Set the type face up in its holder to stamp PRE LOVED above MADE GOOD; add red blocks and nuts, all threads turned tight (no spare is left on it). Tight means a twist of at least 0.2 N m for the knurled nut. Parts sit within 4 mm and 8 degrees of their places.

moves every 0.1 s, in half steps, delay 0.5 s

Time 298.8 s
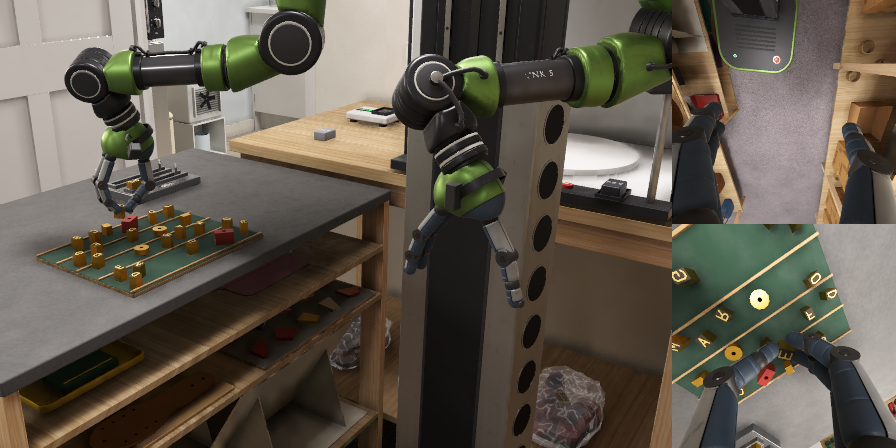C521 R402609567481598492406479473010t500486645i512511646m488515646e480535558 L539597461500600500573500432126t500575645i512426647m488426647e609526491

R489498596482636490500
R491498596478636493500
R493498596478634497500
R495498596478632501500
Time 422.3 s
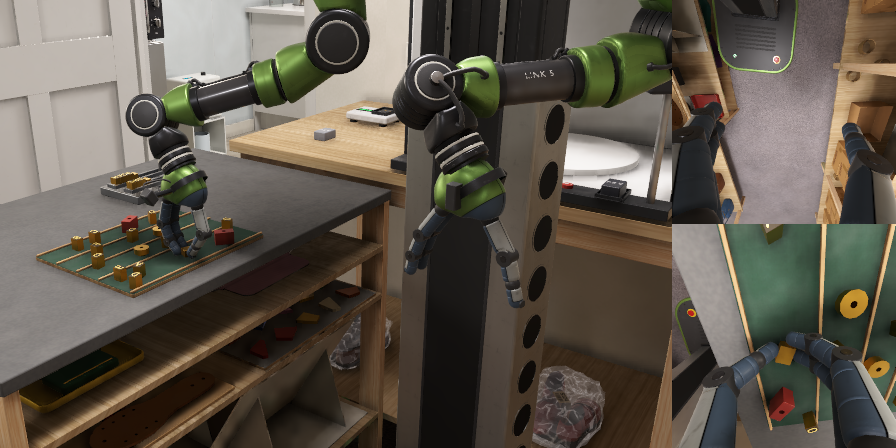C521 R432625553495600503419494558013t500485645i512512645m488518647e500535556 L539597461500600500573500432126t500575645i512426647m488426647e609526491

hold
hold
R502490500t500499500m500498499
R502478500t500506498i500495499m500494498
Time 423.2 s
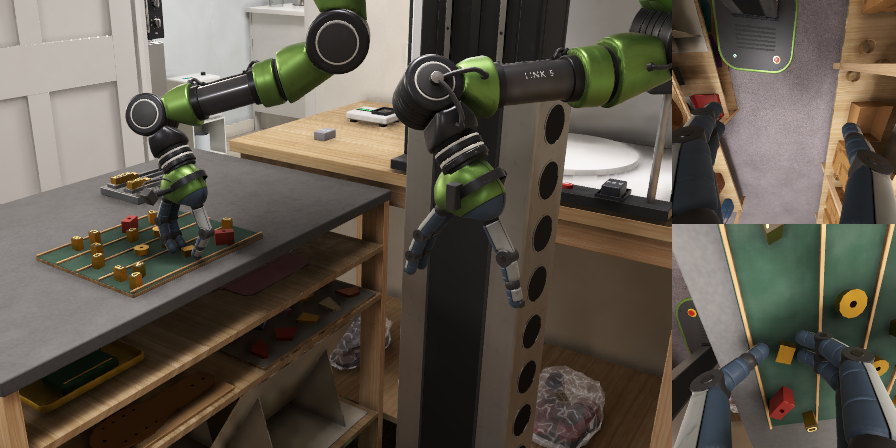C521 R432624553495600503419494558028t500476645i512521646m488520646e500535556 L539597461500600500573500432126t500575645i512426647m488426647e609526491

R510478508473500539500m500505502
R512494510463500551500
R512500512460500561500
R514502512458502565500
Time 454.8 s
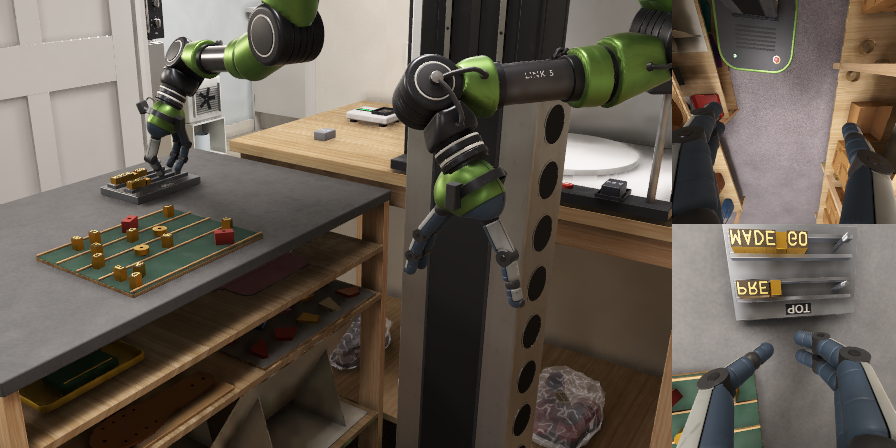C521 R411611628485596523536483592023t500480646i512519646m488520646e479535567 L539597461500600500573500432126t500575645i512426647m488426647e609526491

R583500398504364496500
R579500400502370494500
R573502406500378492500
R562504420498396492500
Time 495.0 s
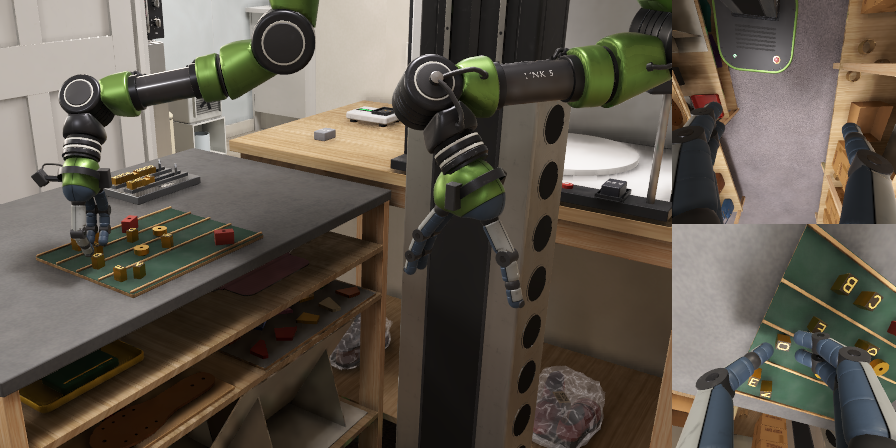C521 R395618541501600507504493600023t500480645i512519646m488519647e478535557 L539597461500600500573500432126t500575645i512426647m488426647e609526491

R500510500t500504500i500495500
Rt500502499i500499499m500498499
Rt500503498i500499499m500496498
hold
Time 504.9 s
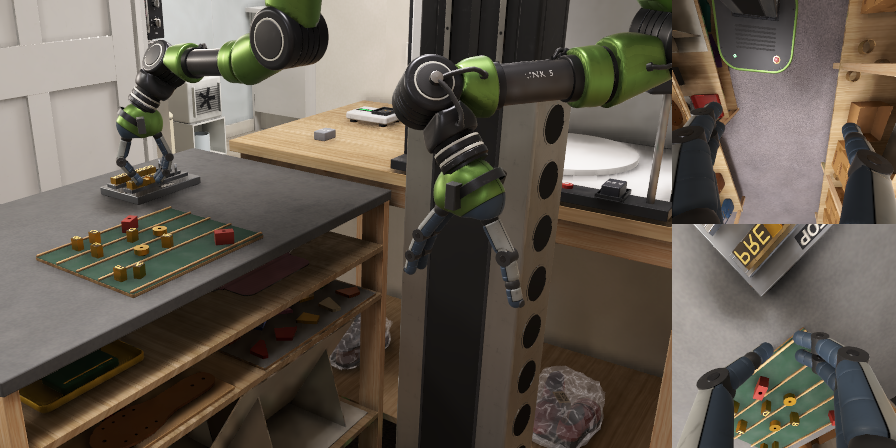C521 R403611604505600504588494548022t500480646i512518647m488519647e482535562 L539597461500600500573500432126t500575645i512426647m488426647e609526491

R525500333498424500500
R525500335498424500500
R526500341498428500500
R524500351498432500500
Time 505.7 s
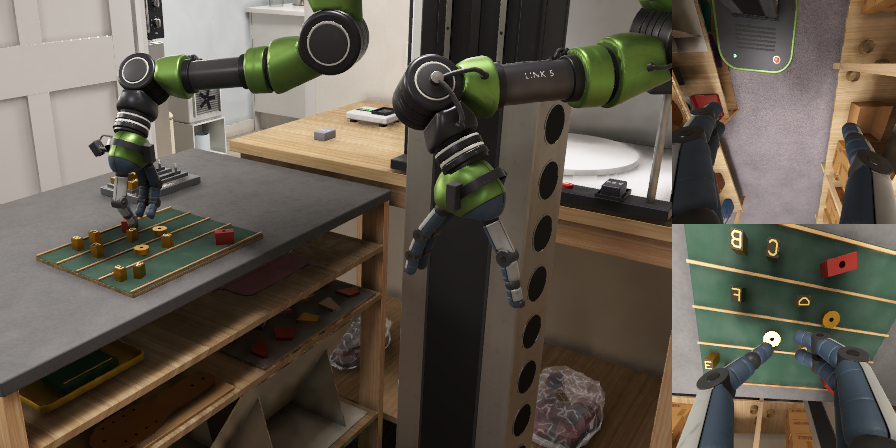C521 R412611549501600507519493598022t500480646i512518647m488519647e499535556 L539597461500600500573500432126t500575645i512426647m488426647e609526491

R501532480
R502524494
R502514498
hold
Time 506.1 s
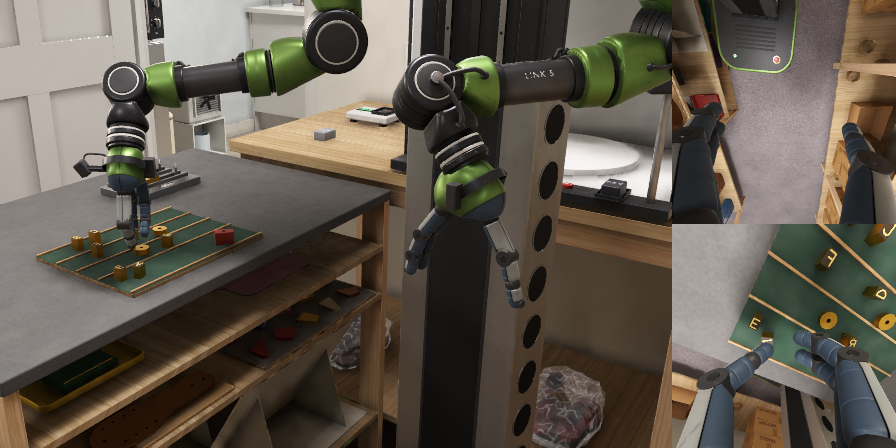C521 R415613533500600507494493600022t500480646i512518647m488519647e497535559 L539597461500600500573500432126t500575645i512426647m488426647e609526491

hold
hold
hold
hold
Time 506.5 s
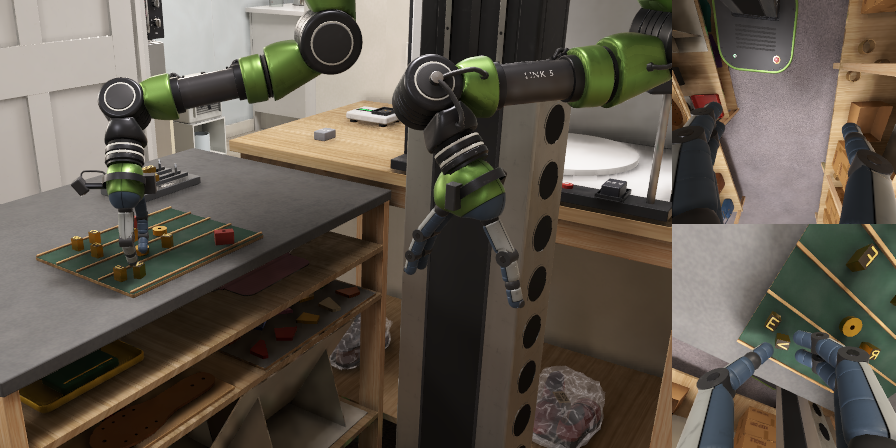C521 R415618531499600506490493599022t500480646i512518647m488519647e495535558 L539597461500600500573500432126t500575645i512426647m488426647e609526491

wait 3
R500500502
hold
hold
R500504502
R502508502
R502518502
R502524502t500505500i500496500m500496500
R500524502t500506500i500495500m500495500
R500518502i500495500
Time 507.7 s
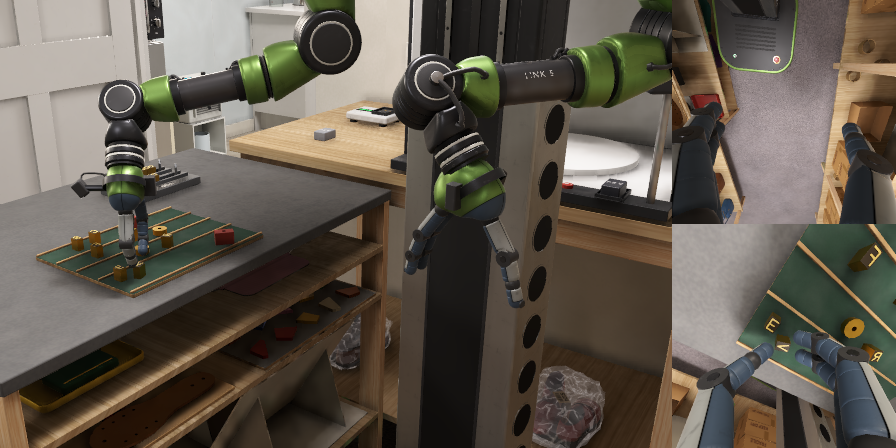C521 R415618531499600506490494599022t500480646i512518647m488519647e495535558 L539597461500600500573500432126t500575645i512426647m488426647e609526491

R500510500t500504500i500496500m500495500
Rt500503498i500498499m500498499
Rt500504498i500498499m500497499
Rt500505498i500497499m500495498
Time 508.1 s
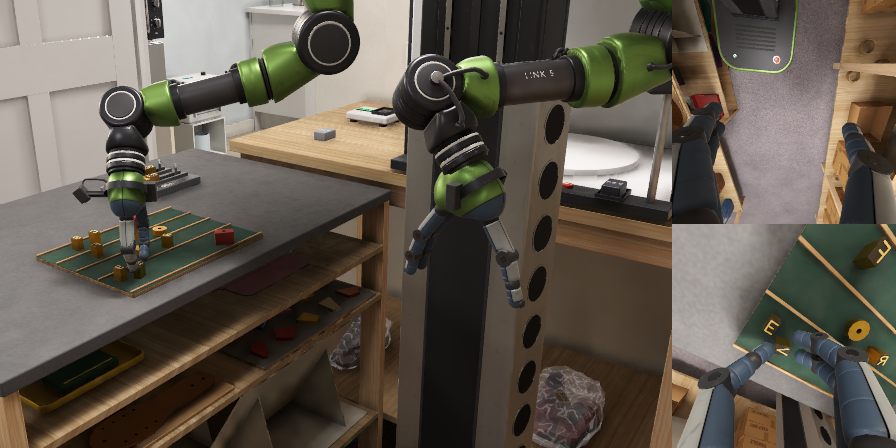C521 R415622531499600506490494599015t500484646i512515647m488516647e494535558 L539597461500600500573500432126t500575645i512426647m488426647e609526491

hold
hold
hold
R502490502
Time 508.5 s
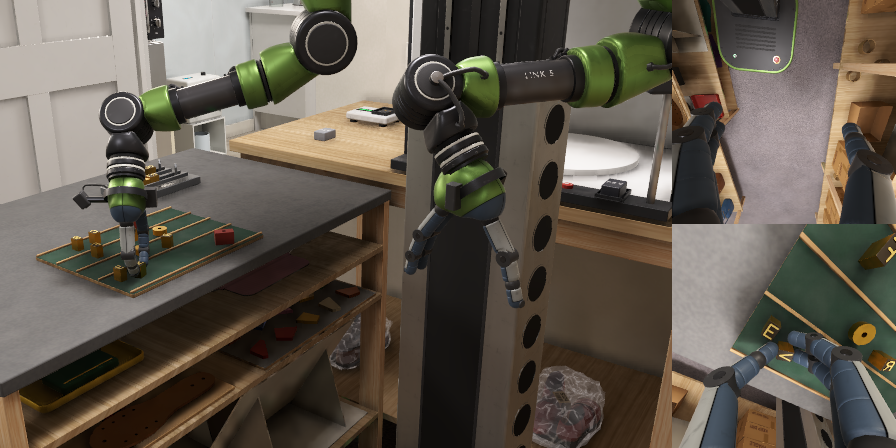C521 R415623531499600506490494599011t500486645i512512646m488516647e493535558 L539597461500600500573500432126t500575645i512426647m488426647e609526491

R502476502
R500458502498502500500
R500446506
R499438520498508500500
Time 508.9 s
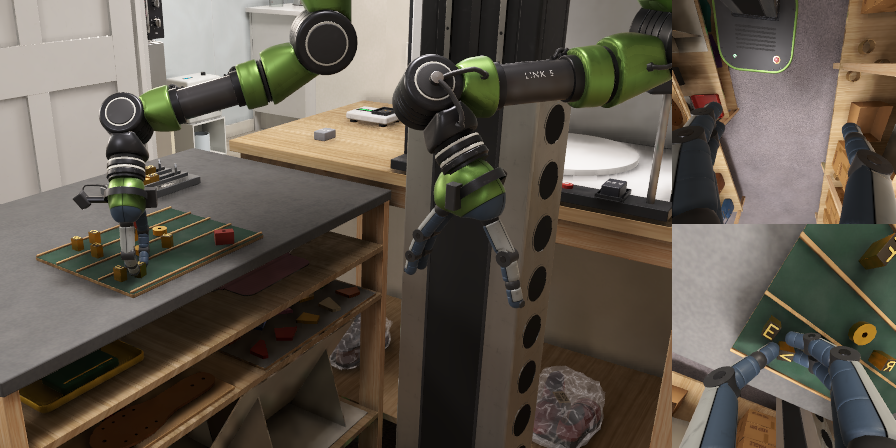C521 R415623531499600506490494599009t500487645i512510646m488516647e493535558 L539597461500600500573500432126t500575645i512426647m488426647e609526491

R497440538498516500500
R494452568498530500500
R489470596496544502500
R486484628494558504500
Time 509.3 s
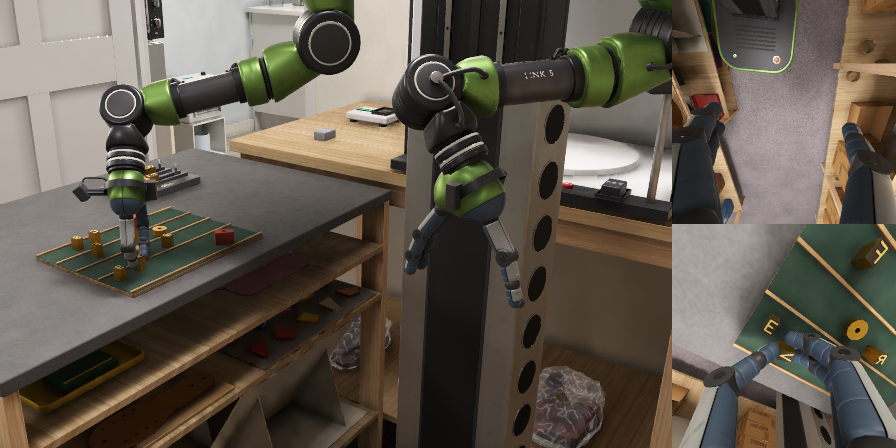C521 R415618531499600506491494599009t500487645i512510646m488516647e495535558 L539597461500600500573500432126t500575645i512426647m488426647e609526491

R484494650494568504500
R481498665494574506500
R481500669494576506500
R481500671496576508500
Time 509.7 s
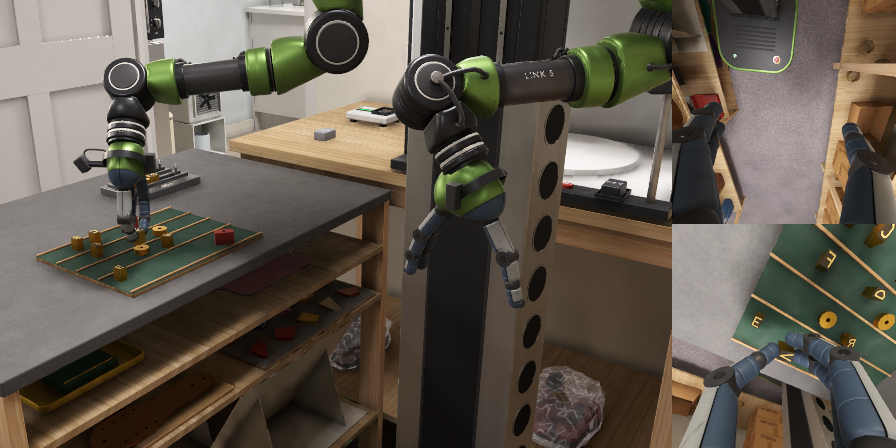C521 R414609541500600504505496600009t500487645i512510646m488516647e499535557 L539597461500600500573500432126t500575645i512426647m488426647e609526491

R481500673498576508500
R483502673498576508500
R481500673498578508500
R483500671500578510500
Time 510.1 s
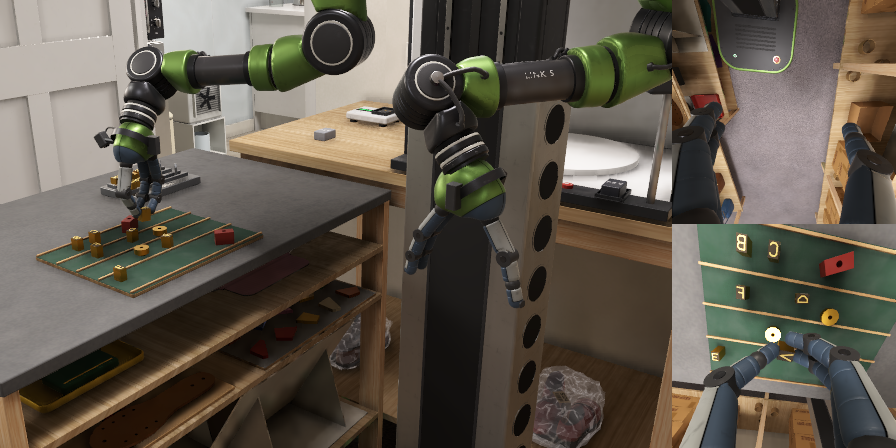C521 R411608567498600500544502590009t500487645i512510646m488516647e499535553 L539597461500600500573500432126t500575645i512426647m488426647e609526491

R481500671502578510500t500503500m500493498
R481500671502576510500
R481498671502576508500
R482498663504574508500
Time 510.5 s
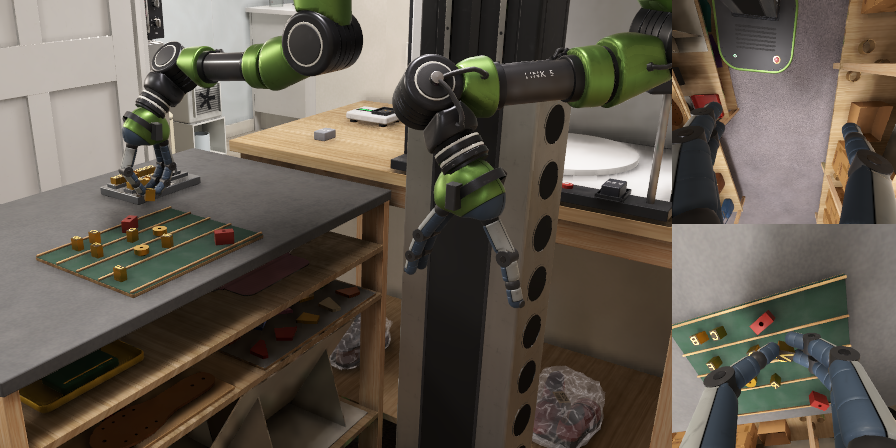C521 R407609595493600499578507562009t500487645i512510646m488516647e491535554 L539597461500600500573500432126t500575645i512426647m488426647e609526491

R482498653506570508500
R484500630506560508500
R487504604504548506500
R492514570504534504500
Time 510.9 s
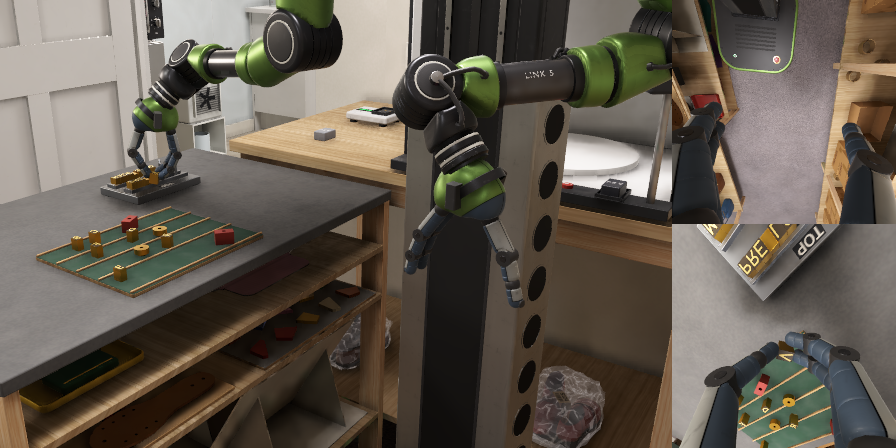C521 R403609627487599504598512516010t500486646i512510646m488515647e483535563 L539597461500600500573500432126t500575645i512426647m488426647e609526491

R495522542504520502500
R498524518502510500500
R498520508
hold
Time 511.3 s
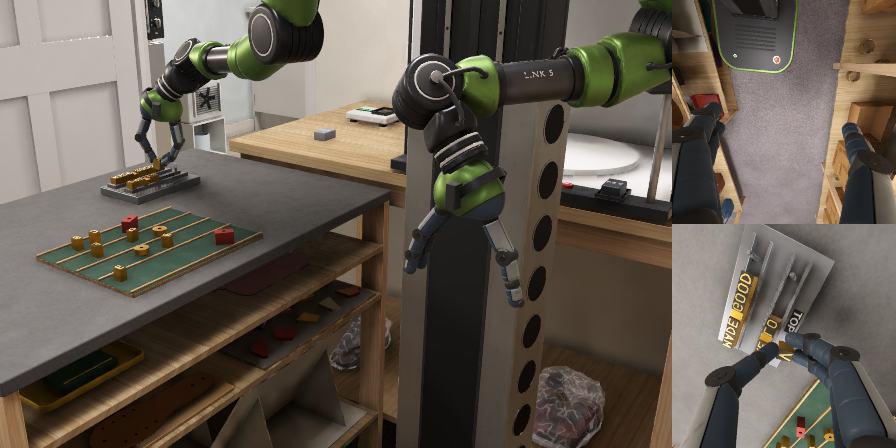C521 R401609647486599510598515486010t500486646i512510646m488515647e476534573 L539597462500600500573500432126t500575645i512426647m488426647e609526491

hold
hold
hold
hold
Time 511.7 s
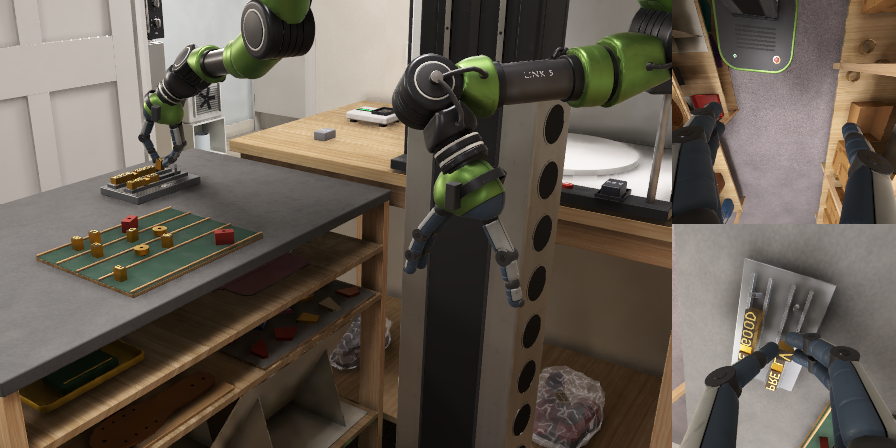C521 R400613653487598512596516477010t500486646i512510646m488515647e473532577 L539597462500600500573500432126t500575645i512426647m488426647e609526491

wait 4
R502498498
hold
hold
R500498496504498502500
R500498496508498504500
R500506496508498504500
R502514498
R502518500
R502518500
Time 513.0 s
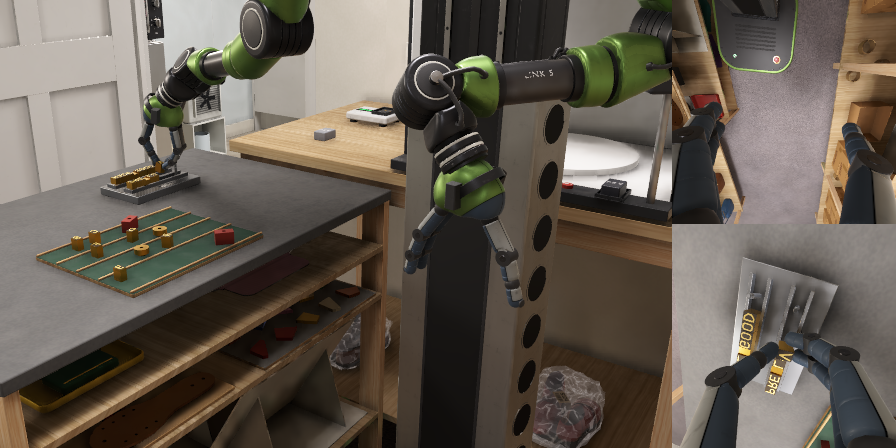C521 R400613653487598512596516477010t500486646i512510646m488515647e473532577 L539597462500600500573500432126t500575645i512426647m488426647e609526491

R502512500
R504508498
R504506498498500498500
R504506496496500494500
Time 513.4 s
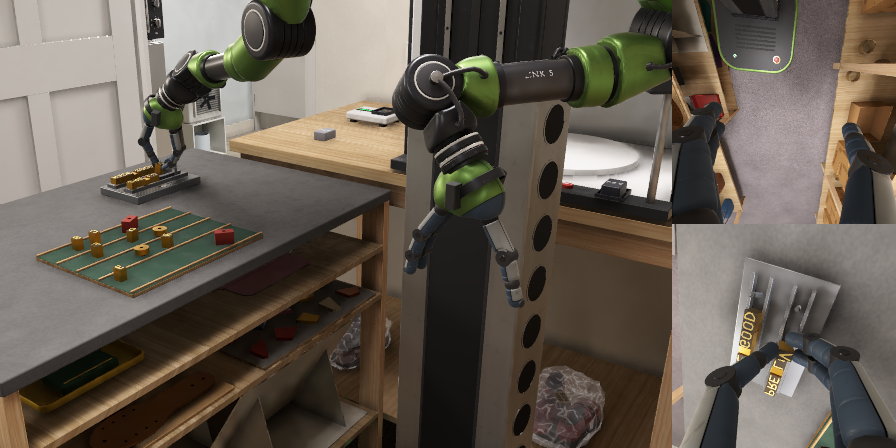C521 R400615652485598516596518479010t500486646i512510646m488515647e474533576 L539597461500600500573500432126t500575645i512426647m488426647e609526491

R500506500490500486500
R494506500485500478500m500495498
R490506504483500474500
R490508502481500475500t500504498
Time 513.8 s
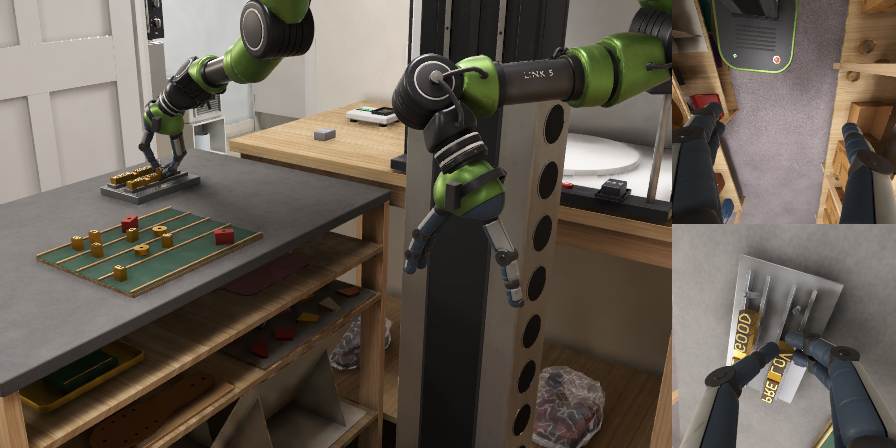C521 R400617652485598516596518479010t500486646i512510646m488515647e473532576 L539597462500600500573500432126t500575645i512426647m488426647e609526491

R492506500485500480500i500501500m500496498
R494504498492500486500
R498500496496500494500
Rm500495499
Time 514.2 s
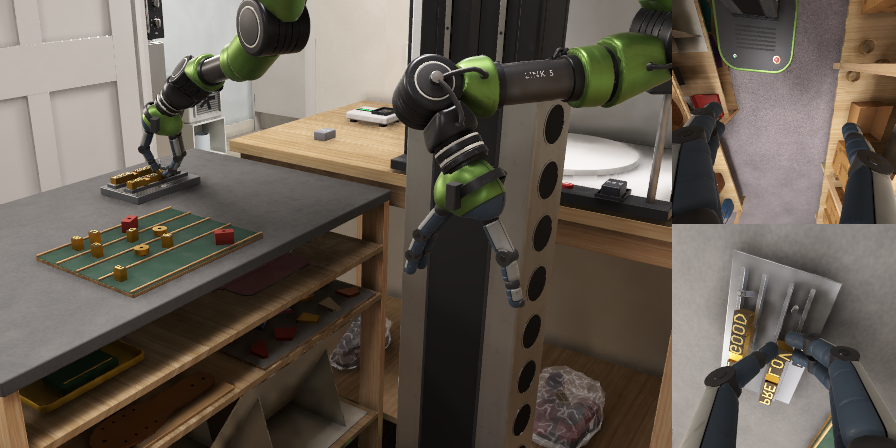C521 R400619652493599510597509478010t500485646i512510646m488514647e469530581 L539597461500600500573500432126t500575645i512426647m488426647e609526491

Ri500499500
hold
hold
Rt500502499m500497499
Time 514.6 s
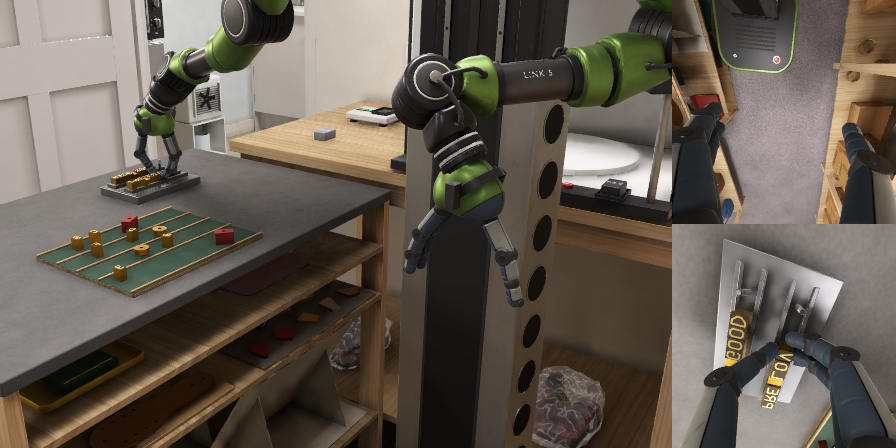C521 R398620653504600502597497478010t500486645i512511646m488515646e463527587 L539597462500600500573500432126t500575645i512426647m488426647e609526491

Rt500499500i500501500m500500499
Rt500498500i500502500m500502500
Rt500497500i500504500m500503500
Rt500496500i500505500m500504500
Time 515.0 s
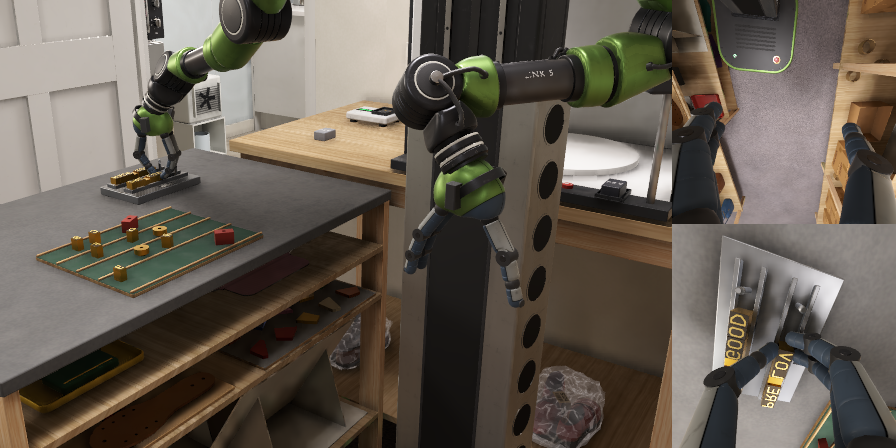C521 R398620652504600502597496478010t500486645i512510646m488515647e463527587 L539597462500600500573500432126t500575645i512426647m488426647e609526491

R502498500i500505500m500503500
Rt500497500i500505501m500501500
Ri500504501
hold
hold
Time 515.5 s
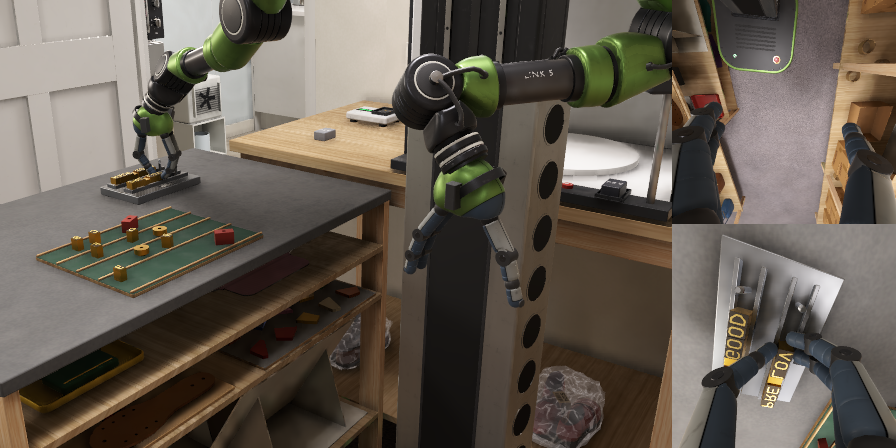C521 R398620652504600502597496478015t500483646i512512646m488517646e463527587 L539597462500600500573500432126t500575645i512426647m488426647e609526491

R502488500i500501500
R502476498
R502460498500498500500
R502452496500496500500
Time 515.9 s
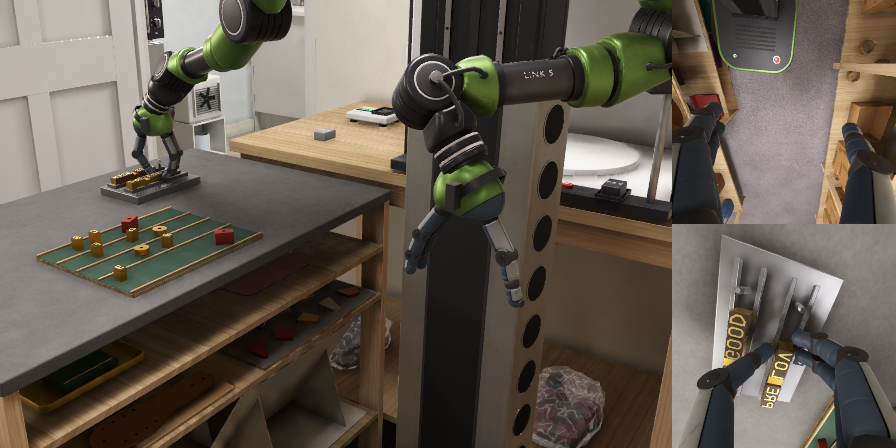C521 R398620652504600502597496478022t500480646i512518646m488519646e463527587 L539597462500600500573500432126t500575645i512426647m488426647e609526491

R502458490500486500500
R501472480500470500500
R503488462498446498500
R505494446498422498500
R504498430500398498500
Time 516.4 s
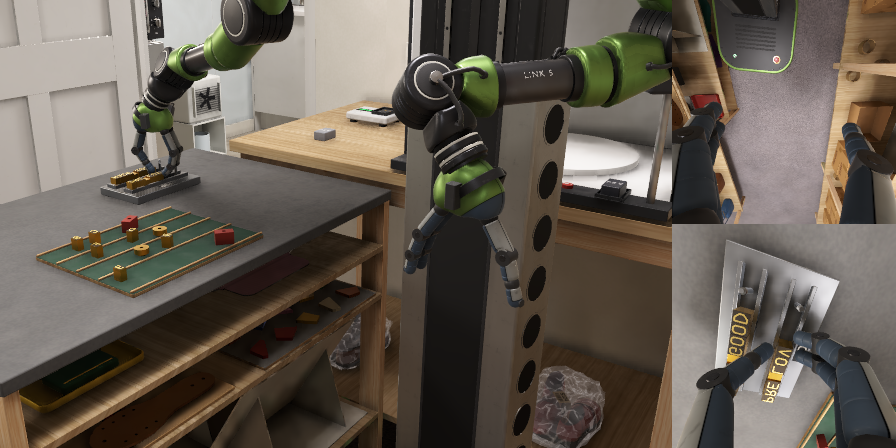C521 R398616652504600502598496478022t500480646i512519646m488519646e465528585 L539597462500600500573500432126t500575645i512426647m488426647e609526491

R506498418500380498500
R506498410500370496500
R505498408502364496500
R505498406502362496500
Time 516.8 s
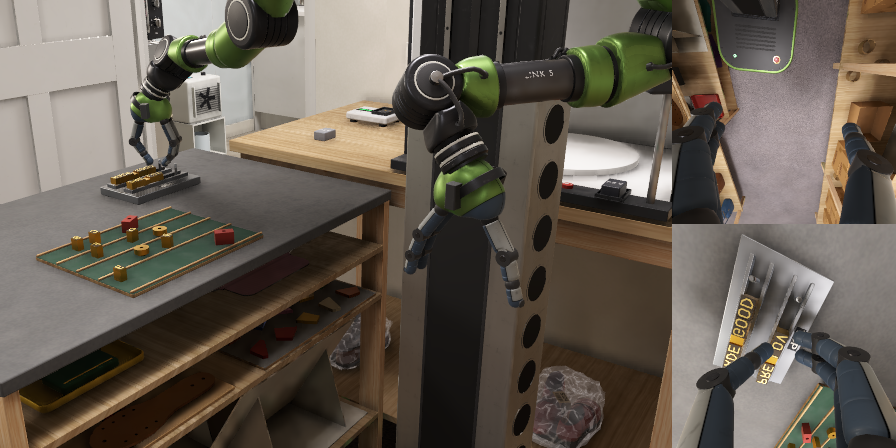C521 R399612648505600502600496498022t500480646i512519646m488519646e466529583 L539597462500600500573500432126t500575645i512426647m488426647e609526491

R505500406504362496500
R505498406506362496500
R507498408506362496500
R509498406506360498500
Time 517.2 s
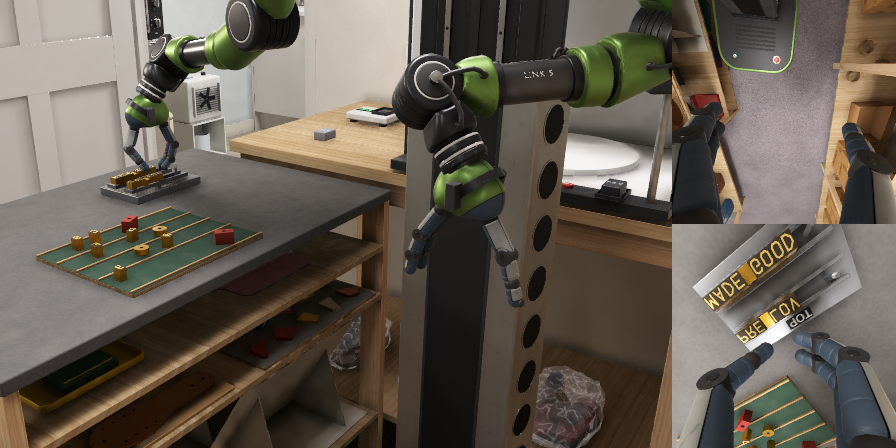C521 R399611635504600506578493562022t500480646i512519646m488519646e466530581 L539597462500600500573500432126t500575645i512426647m488426647e609526491

R509500408506360500500
R509500408506360502500
R509498408504362504500
R509498408502362502500
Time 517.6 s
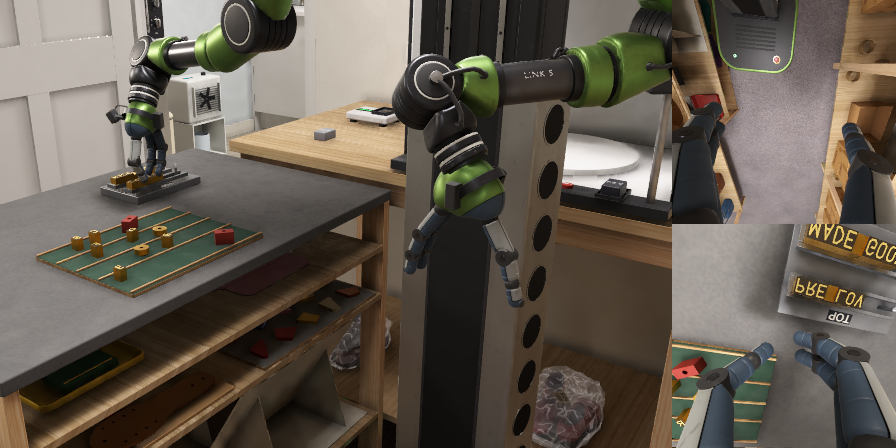C521 R400611618498599511499489599022t500480646i512519646m488519646e465531576 L539597462500600500573500432126t500575645i512426647m488426647e609526491

R509498408500360500500
R511500406500360498500
R511498406500360496500
R511498406500362494500
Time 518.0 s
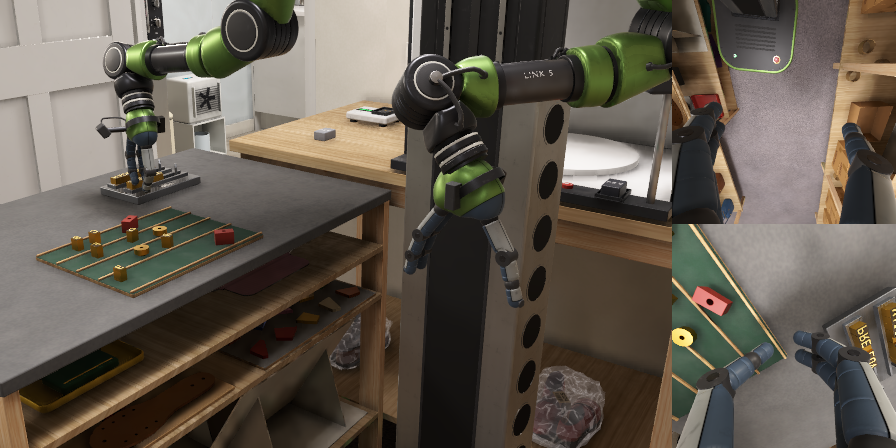C521 R401612604489599510434485574022t500480646i512519646m488519646e468533568 L539597461500600500573500432126t500575645i512426647m488426647e609526491

R511498406502362492500
R513500406504362494500
R513500406504362494500
R515500406504362496500
